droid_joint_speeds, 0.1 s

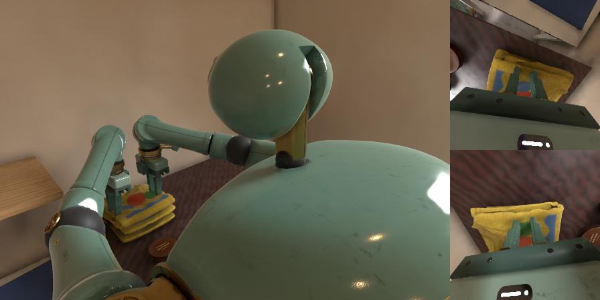R joints 93 4 -62 48 108 -127 -12, 647 -75 85, 8 0 -100, -99 -11 -8, 22. L joints 89 -3 -51 49 100 -141 10, 637 65 84, 9 10 -99, 99 13 10, 22. Torso joints 274. Base. Camera -72 265 487, 69 -64 -35, -70 -72 -6

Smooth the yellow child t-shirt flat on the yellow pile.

[-0.04, 0.01, -0.01, 0.03, -0.04, 0.04, -0.01, 0.80, -0.05, 0.02, 0.00, 0.03, -0.05, 0.04, -0.02, 0.80, 0.000, 0.000, 0.000, 0.00]
